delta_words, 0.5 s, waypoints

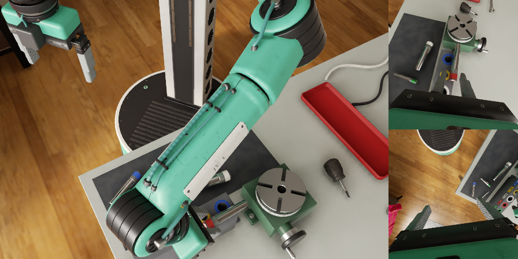R -237 493 483, 0 100 0, 93 0 -37, 110. L 27 680 260, 49 82 30, 52 0 -85, 32. Camera 785, 0 82 57, 100 0 0

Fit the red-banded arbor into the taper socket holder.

R right 0 L up 19 near 1 tipaway 0 close 32
